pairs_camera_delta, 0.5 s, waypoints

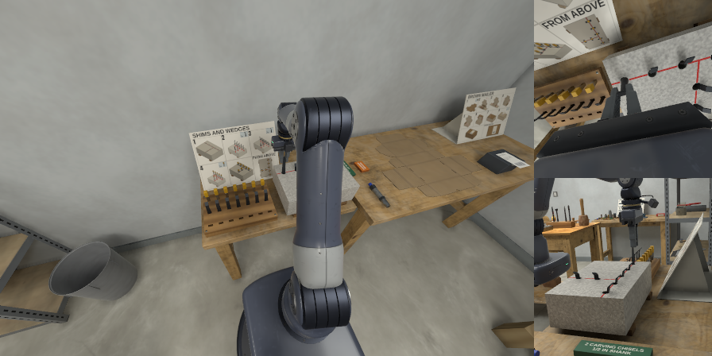R 76 -84 806, 0 67 74, 96 -19 18, 14. Base. Camera 699, 0 -68 -74

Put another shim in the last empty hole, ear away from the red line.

position x=-1 y=+37 z=+41 grip=-14 | base forward=+0 left=+0 turn_left=+0.0
